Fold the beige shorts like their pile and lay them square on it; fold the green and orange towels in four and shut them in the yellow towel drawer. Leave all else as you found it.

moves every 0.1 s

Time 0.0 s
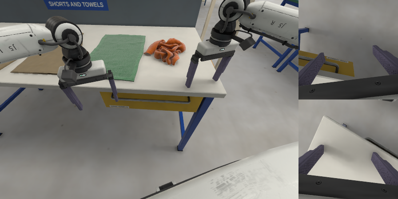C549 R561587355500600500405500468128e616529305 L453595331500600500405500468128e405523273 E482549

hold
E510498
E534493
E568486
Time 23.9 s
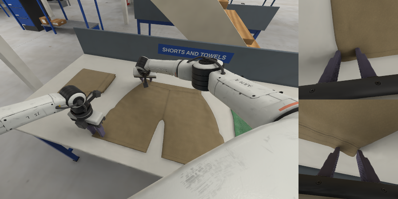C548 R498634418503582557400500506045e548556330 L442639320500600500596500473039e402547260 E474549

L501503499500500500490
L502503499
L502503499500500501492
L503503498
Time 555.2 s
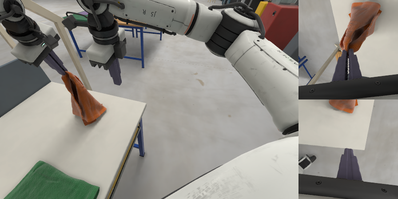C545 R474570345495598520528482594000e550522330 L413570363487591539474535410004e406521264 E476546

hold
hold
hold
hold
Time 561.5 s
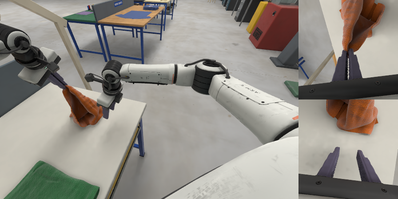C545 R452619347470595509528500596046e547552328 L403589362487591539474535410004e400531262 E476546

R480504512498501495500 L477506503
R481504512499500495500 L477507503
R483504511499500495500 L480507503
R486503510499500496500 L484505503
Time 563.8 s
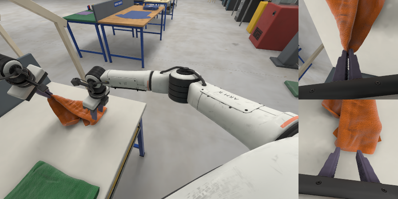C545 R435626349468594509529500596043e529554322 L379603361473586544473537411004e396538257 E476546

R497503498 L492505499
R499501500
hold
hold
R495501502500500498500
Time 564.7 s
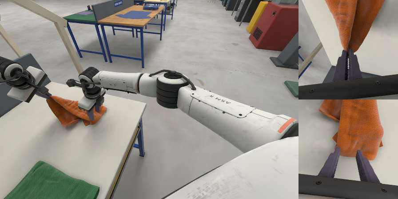C545 R431628350473596508529500596043e517553315 L377604361471585544474537411004e395539256 E476546

R496514501
R498515502
R498512501
R499508500
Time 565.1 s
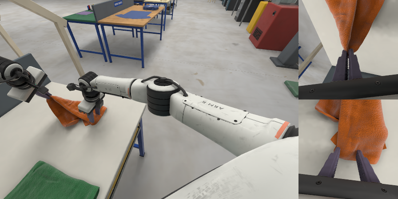C545 R429634350474596508529500596043e513555311 L377604361471585544474537411004e395539256 E476546

hold
hold
hold
hold
R500502500
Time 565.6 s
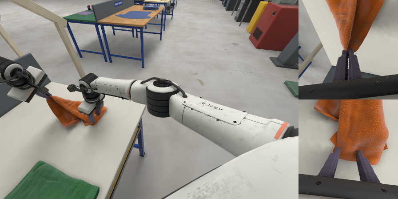C545 R429635350473596508529500596043e513556311 L377604361471585544474537411004e395539256 E476546

R499503500
R499504500
R499503500
R499504500
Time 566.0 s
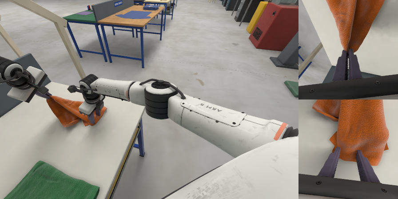C545 R429636350473596508529500596043e512556310 L377604361471585544474537411004e395539256 E476546

R499504500
R499504500
R499503500500500500495
R500503500
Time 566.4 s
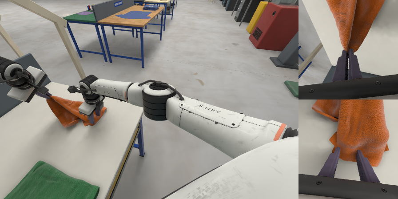C545 R428637351473596508529500596043e510556309 L377604361471585544474537411004e395539256 E476546

R500504500500500500495
hold
hold
hold
R501504500500500499494
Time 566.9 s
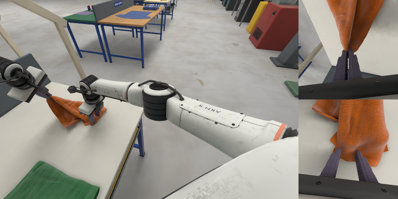C545 R428637351473596508528500596038e510556309 L377604361471585544474537411004e395539256 E476546

hold
hold
hold
R501504500499500500495
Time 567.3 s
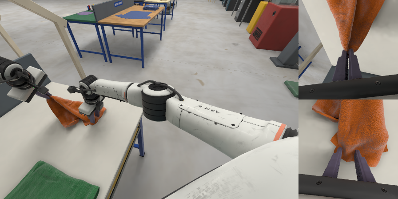C545 R428637351473596508528500596033e510556308 L377604361471585544474537411004e395539257 E476546

hold
R501504500500500499500
hold
R501505500500500499494
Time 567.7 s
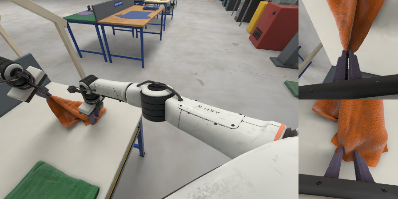C545 R428637351473596508528500596029e509556308 L377604361471585544474537411004e395539257 E476546

R501504500
hold
hold
R501504500500500500495
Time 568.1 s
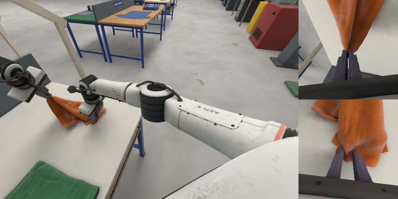C545 R428637351473596508528500596020e509556307 L377604361471585544474537411004e395539257 E476546

hold
hold
hold
R502504500500500499493
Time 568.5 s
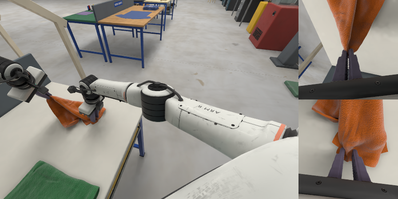C545 R428637351473596508528500596015e509556308 L377604361471585544474537411004e395539257 E476546

hold
hold
hold
R501504500499501499492
R501505500499501499492
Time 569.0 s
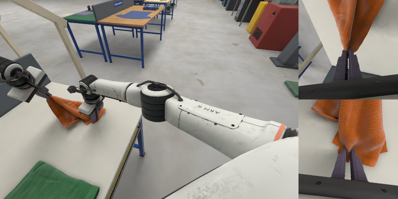C545 R428637351473596508529500596011e508556307 L377604361471585544474537411004e395539256 E476546

R501504499500500500494
R502504499500500500495
hold
hold
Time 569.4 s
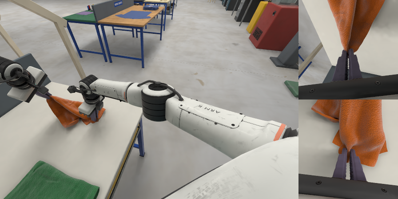C545 R428637351473596508529500596009e510556308 L377604361471585544474537411004e395539256 E476546

hold
hold
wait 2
R503496500500500498500 L501495501
R505489499 L502490502
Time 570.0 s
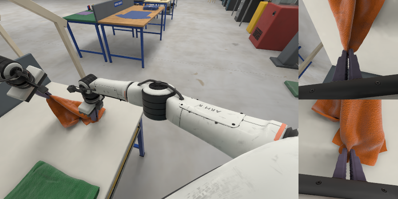C545 R429635350474596508529500596008e510556308 L378602361471585544474537411004e395538256 E476546

R506483499501500498500 L502487502500500499500
R506480500501500498500 L503486501499501499500
R505478500501500498500 L504486501499501499500
R506477499501500498500 L504486502
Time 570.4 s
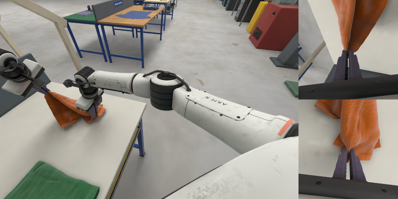C545 R431627350476597510529497596008e515552314 L379596362473586543473537411004e396535257 E476546

R508475499501500498500 L505484502500500498500
R509473499501500498500 L506482502500501498500
R509472498501500498500 L507482501499501498500
R510470498501500497500 L507481501
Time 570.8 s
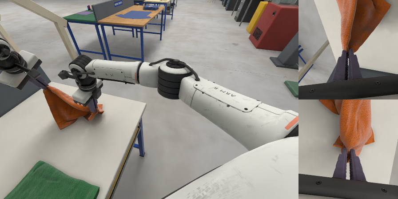C545 R435615350479597512529494596008e520547319 L382589362476587543473536411004e397532258 E476546

R512468499 L508480500500500498500
R513467498501500498500 L509479500500501498500
R515466498501500497500 L511478500
R516466497501500497500 L512478501499501499500
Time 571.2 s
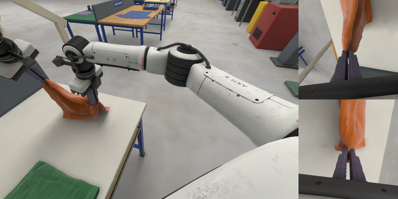C545 R441600349483598514528492596008e525539323 L386579362478588543473537411004e398528259 E476546

R518466497501500497500 L513479501499501498500
R519467497501500497500 L514481500
R519469497 L515482500500500498500
R519471497501500498500 L516485500499501498500
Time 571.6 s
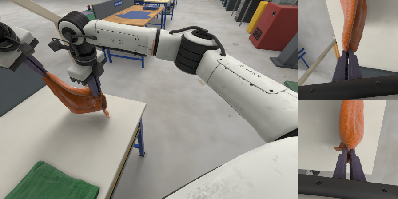C545 R449586348485598515528489595008e532531326 L392571362481589542474536411004e400524260 E476546

R520473497501500497500 L516488501
R520475497501500497500 L517490500499501499500
R520478497501500497500 L518491500500501498500
R520480497501500497500 L518492500500500498500
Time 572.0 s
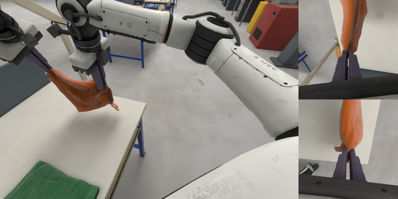C545 R458575346489598517528487595008e538526327 L400567363483590541473536411004e402521262 E476546

R519482498501501497500 L518494500499500498500
R518483498501500498500 L518495499
R518485498501500498500 L517496499500501499500
R517486498501500498500 L516496499500501499500
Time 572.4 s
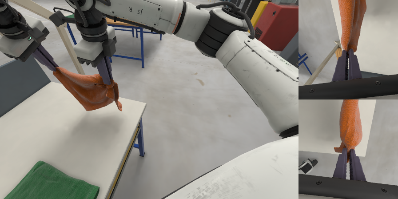C545 R466568346492598519528484595008e543522328 L407565362485590540473535410004e404519263 E476546

R516487497501500498500 L516496500
R515489498501500498500 L514497500500501499500
R509494499 L509499500
R503498500e502494499 L503500500500500499500
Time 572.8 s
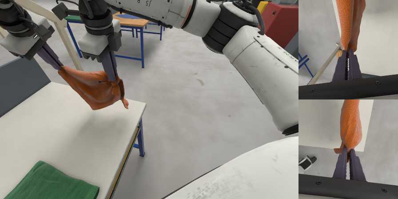C545 R471565345494598520527483595008e547519329 L412564362487591540473535410004e405519264 E476546

R500500500e501495499
Re500499500
hold
hold
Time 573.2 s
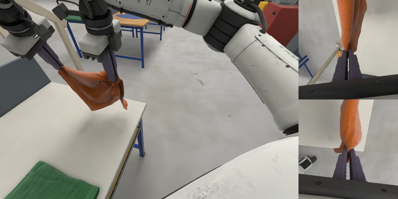C545 R471565345494598519528483595008e547518329 L412564362487591540473535410004e405519264 E476546

hold
hold
hold
hold
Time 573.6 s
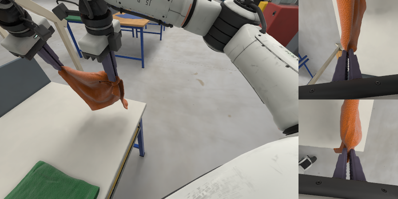C545 R471565345494598519528483595008e547519329 L412564362487591540473535410004e405519264 E476546

hold
hold
hold
hold
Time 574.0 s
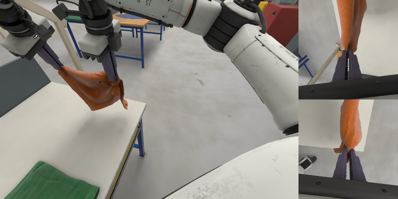C545 R471565345494598519528483595008e547518329 L412564362487591540473535410004e405519264 E476546

hold
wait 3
R498500492 L497500492499500501500
R496500484500500500500 L495500484
R495499480499500500500 L494499481498500500500
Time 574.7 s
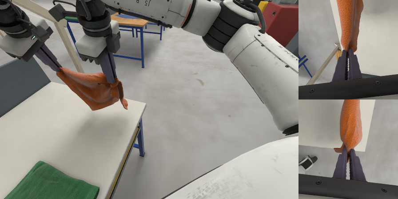C546 R470565342494598519528483595008e547518328 L411564359486591539473534410004e403519261 E476546

R494499481 L494499480498500500500
R495500481499500500500e496492497 L495500481498500501500
R495500480498500501500e498489497 L494500480497500501500
R494499479e497491497 L493500479497500500500
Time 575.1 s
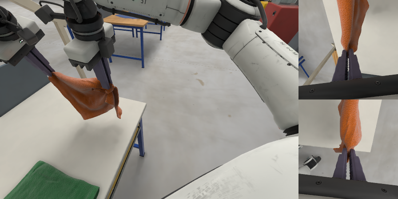C545 R468565333493598517528485595008e545516327 L409564350485592536473531409004e397518256 E476546

R494500478499500500500 L493500479497500500500
R494500477498500500500 L493501477497500501500
R493500477 L493500476497500501500
R493500476498500501500 L493500476497500501500
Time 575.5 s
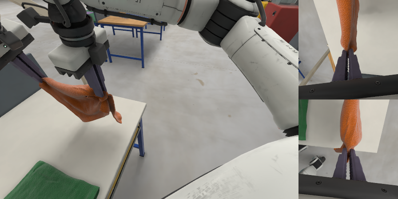C545 R465565323493599515528487595008e542514326 L406564341484593533472528408004e392518250 E476546

R493500474498500501500 L492500475497500501500
R493500473498500500500 L492500473497500501500
R492499472498500500500 L492500472496500501500
R491500469497500501500 L491501470496500501500
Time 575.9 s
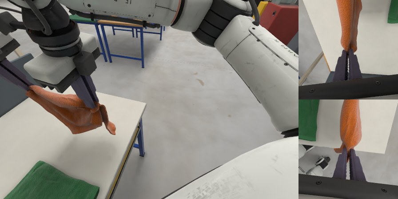C545 R462565312492599512528490595008e537513325 L403564329483594529472523407004e387518242 E476546

R490501467497500501500 L490502467495500501500
R489503463497500501500 L488503463495500501500
R488505460497500501500 L487505460495500501500
R488508460496500501500 L488508460495500501500
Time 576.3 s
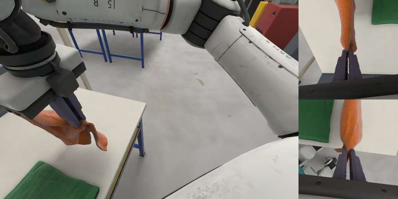C545 R457566296491599508528495596008e530513322 L398565313482596523472517406004e381519231 E476546

R489510464496500501500 L489511464494500502500
R492513475496500501500 L492513474494500502500e495501485
R496517486496500501500 L495517486495500501500
R500526497496500502500 L499526497496499501500
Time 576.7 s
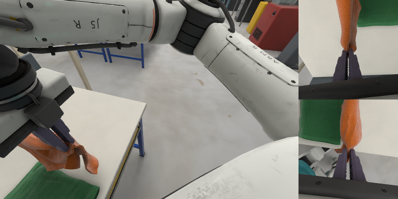C545 R454571285490599504528499596008e525516320 L395570302480596517471511405004e378521224 E476546

R501532504496500502500 L501533504496499501500
R502523504 L502523505
R501508502
hold
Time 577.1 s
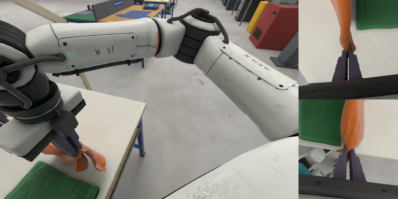C546 R454581285488599499528504596008e527522322 L395580303479597513472506404004e378524226 E476546

R500499500499500500500
hold
R500500500
R500501500 L500501500
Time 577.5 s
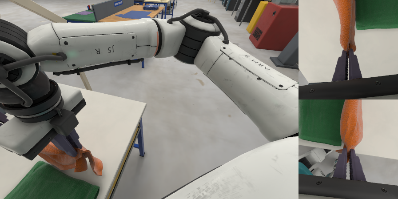C546 R454581285488599499528505596008e527522323 L395580303479597513472507404004e378524226 E476546

R502512504499500501500 L501513505499500501500
R504526511498500501500 L503526511
R505531517498500501500 L505531517500500502500
R506529520498500502500 L506530520
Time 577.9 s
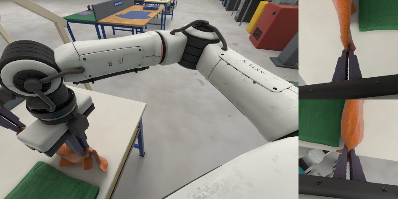C546 R455590289487599497528507596008e531528325 L396589307477597512472505404004e380527231 E476546

R507527522498500502500 L507528523501500501500
R508527525498500502500 L508526525501500501500
R509525527498500502500 L508525526502500502500
R509524527498500501500 L508524527
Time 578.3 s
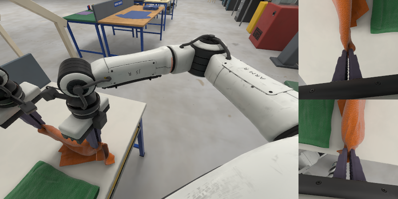C545 R459601300484599494528511595008e540536329 L399601318476596513472506404004e384532241 E476546

R508523526498500501500 L508523527
R508522526498501501500 L507522526501500501500
R508521524498501502500 L507521524
R508521523 L508521522502501501500
